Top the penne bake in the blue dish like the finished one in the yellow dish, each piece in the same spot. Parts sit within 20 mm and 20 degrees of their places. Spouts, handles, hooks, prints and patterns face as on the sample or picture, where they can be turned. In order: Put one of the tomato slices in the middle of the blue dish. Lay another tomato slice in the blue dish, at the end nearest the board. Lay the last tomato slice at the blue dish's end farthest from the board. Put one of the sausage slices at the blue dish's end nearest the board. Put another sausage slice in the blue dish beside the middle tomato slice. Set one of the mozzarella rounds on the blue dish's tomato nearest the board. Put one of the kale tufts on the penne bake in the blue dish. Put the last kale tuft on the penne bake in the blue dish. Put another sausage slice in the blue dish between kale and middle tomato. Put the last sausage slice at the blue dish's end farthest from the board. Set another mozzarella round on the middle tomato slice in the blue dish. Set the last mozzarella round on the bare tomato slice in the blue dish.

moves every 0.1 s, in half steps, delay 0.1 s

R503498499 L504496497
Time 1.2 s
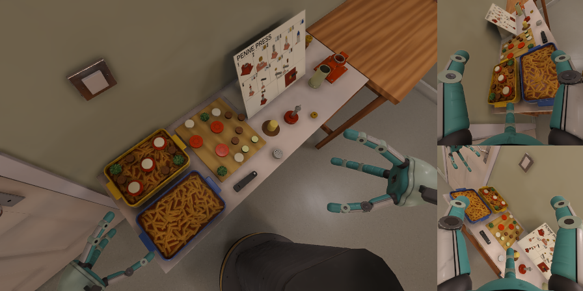C567 R570600286412535531531493595142t500418647i571541647m429541647e682602297 L452647253551534579582510443142t500582647i571459647m429459647e458595155

B503504504
B510513513
B519526526
R488500500 B527538536
B532545542
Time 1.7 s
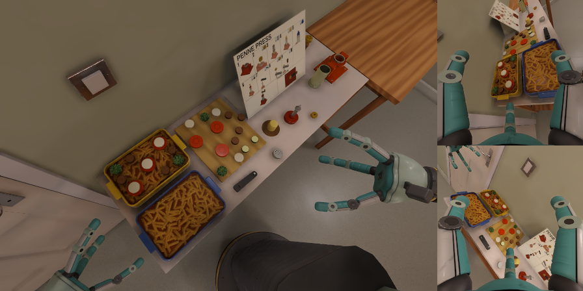C567 R555600287410535526525494597142t500418647i571541647m429541647e662602306 L439646247546534582585510449142t500582647i571459647m429459647e449595149

B533546543
B529541540
B522532531
B514519519
hold
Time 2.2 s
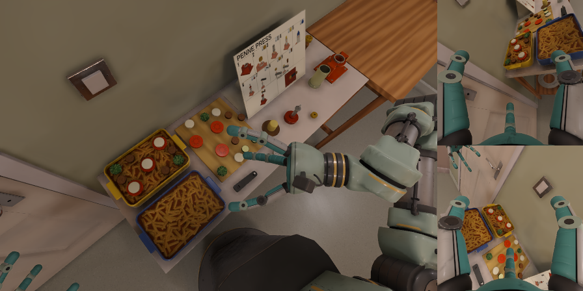C567 R516600286408536514512493599142t500418647i571541647m429541647e626602318 L407648232535534587591509460142t500582647i571459647m429459647e433594137

hold
hold
hold
hold
L492504498
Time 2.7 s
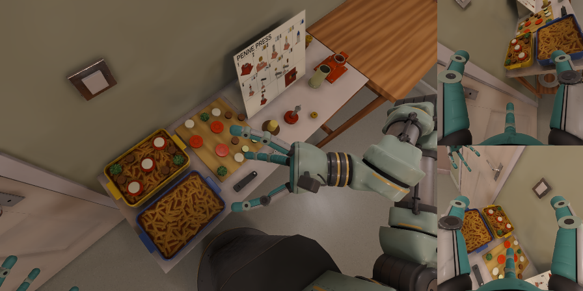C567 R518600287407535514513493599142t500418647i571541647m429541647e625602319 L409647232535534587591509459142t500582647i571459647m429459647e433595137

hold
hold
hold
hold
hold
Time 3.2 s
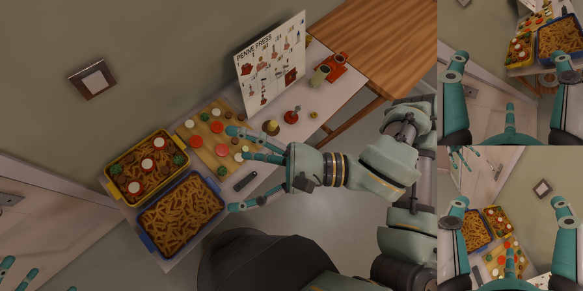C567 R518600287407535514513493599142t500418647i571541647m429541647e625602319 L409647232535534587591510459142t500582647i571459647m429459647e433595137

hold
R502516508501498498500t500507500i494497500m506497500
R504536521502498497500t500512500i490494500m510494500
R506566538505496491500t500511500i490494500m510494500
R505586549509492489500t500509499i491495499m509495499
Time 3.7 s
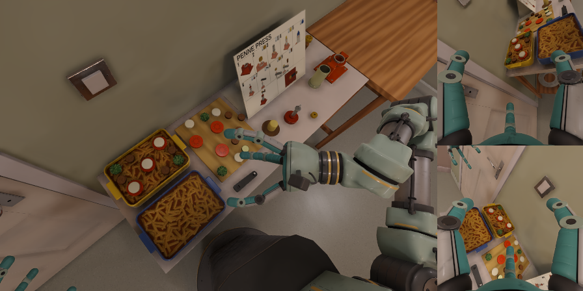C567 R518606289408537513511492599126t500429647i561535647m439535647e627606319 L408647232535534587591509459142t500582647i571459647m429459647e433595137

R504602555511490485500t500506500i491495500m509495500
R503606557512488484500t500505500i490495500m510495500
R504608559511488481500t500505500i490494500m510494500
R504608559512488479500t500507500i490494500m510494500
R504610559512488479500t500508500i490494500m509494500
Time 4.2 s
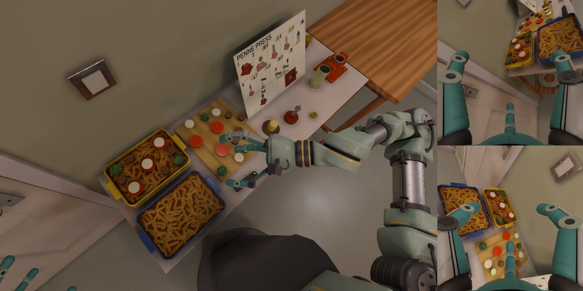C567 R518632303413549509500482598095t500440647i546527647m454527647e634619318 L408647232535534587591509459142t500582647i571459647m429459647e433595137

R504610559514488478500t500508500i496498500m504498500
R504610559514486478500t500508500i496498500m504498500
R504608559514486478500t500508500e496522500
R504608559513486477500t500499500i496498500m504498500e487520502
R502608558513488477500t500499500i496497500m504497500e484518505
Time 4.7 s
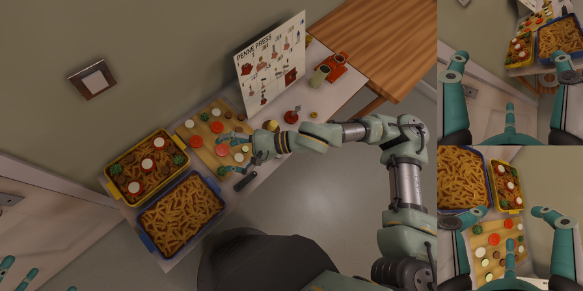C567 R519654315421561506487474596081t500449647i541524647m459524647e635625317 L408647232535534587591509459142t500582647i571459647m429459647e433595137

R502610558514488478500t500501500i499499500m501499500e474522506
R501610560513488480500t500505500i498499500m502499500
R504610559512488482500t500503500i502501500m498501500
R503608557512490484500t500503500
R503596548511492485500
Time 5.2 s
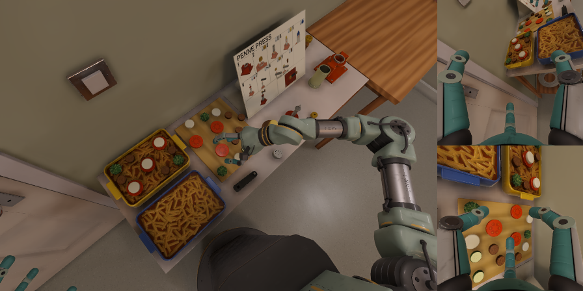C567 R519679328430572505474469591078t500451647i540523647m460523647e630631318 L408647232535534587591509459142t500582647i571459647m429459647e433595137

R502582538507494488500
R503562527
R502544517502498497500
R502524508
hold
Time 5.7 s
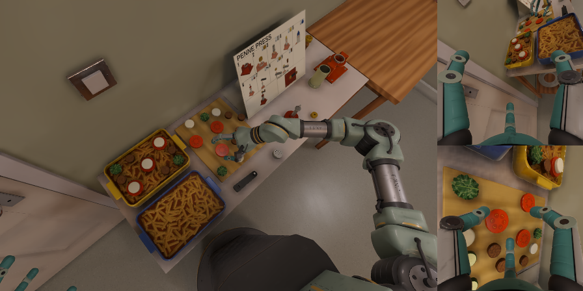C567 R519693334435575505470467590079t500452647i541523647m459523647e626635318 L408647232535534587591509459142t500582647i571459647m429459647e433595137

hold
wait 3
R504496497
R505494498
hold
hold
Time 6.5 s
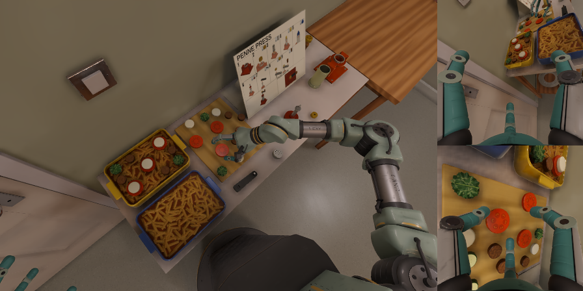C567 R519693334435575505470467590079t500452647i541523647m459523647e626635318 L408647232535534587591509459142t500582647i571459647m429459647e433595137

hold
R491514500
R481530501
R479536500
R487530499t500504500i496498500m504498500
R496518500t500507500i495497500m506497500
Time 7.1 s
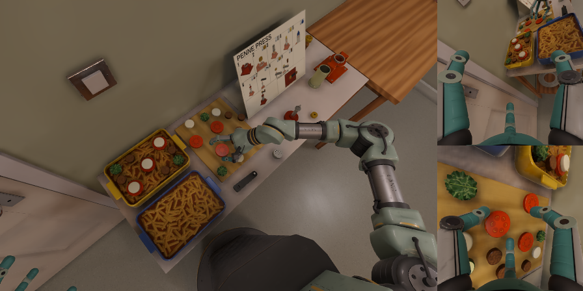C567 R516697335435575505470468590078t500452647i541523647m459523647e623639318 L408647232535534587591509459142t500582647i571459647m429459647e433595137

R501510498t500503499i497498499m503498499
Rt500503500i498499500m502499500
Rt500505500i496498500m504497500
Ri496498500m504498500
Rt500504500i496498500m504498500
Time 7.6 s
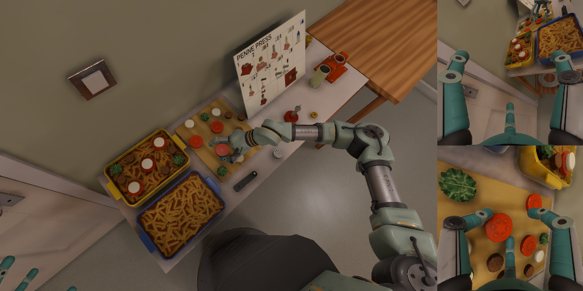C567 R516700334435575505470467590064t500460647i534520647m465521647e622640318 L408647232535534587591510459142t500582647i571459647m429459647e433595137

R502492501t500501499
R502480501m502497499
R503460499t500503499i498499499m503496499
R501446498
R502454497
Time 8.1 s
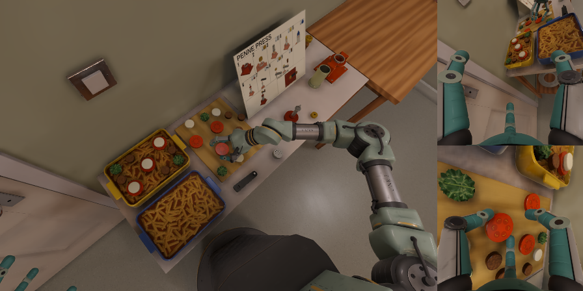C567 R516696335435575505470467590061t500460646i532518646m466520646e623637319 L408647232535534587591509459142t500582647i571459647m429459647e433595137

hold
hold
hold
R494486485500498500500
R485476466500496500500
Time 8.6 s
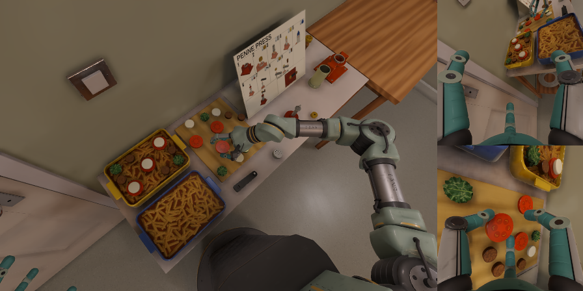C567 R516692334435575505470467590060t500461646i531518646m466520646e623635319 L408647232535534587591509459142t500582647i571459647m429459647e433595137

R467470436500492500500
R452474414501490498500
R443480397500486500500
R440484391500484500500
R440486386500482500500
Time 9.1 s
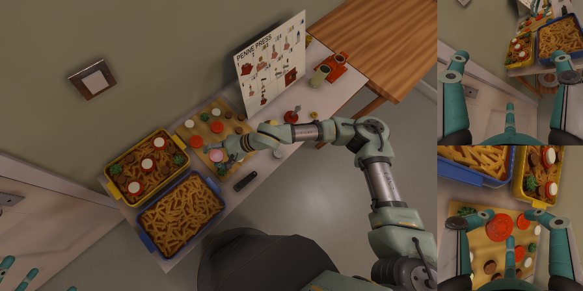C567 R507687319435576501463467587060t500461646i531518646m466520646e614634321 L408647232535534587591509459142t500582647i571459647m429459647e433595137

R440488386500480500500
R440488386500480500500
R440488386500480500500
R438490385500482500500
R439494388500484500500
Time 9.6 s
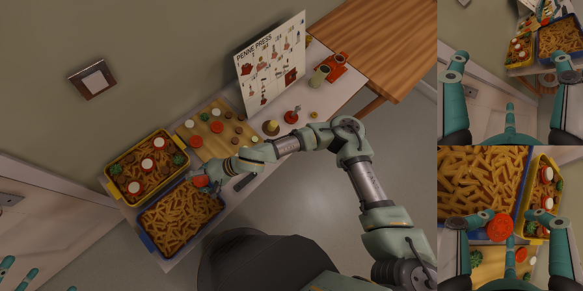C567 R493685294436576492451467581060t500461646i531518646m466520646e596635320 L408647232535534587591509459142t500582647i571459647m429459647e433595137

R444500395500486500500
R452506406500488500500
R465516428500492500500
R477524451499494502500
R490528474
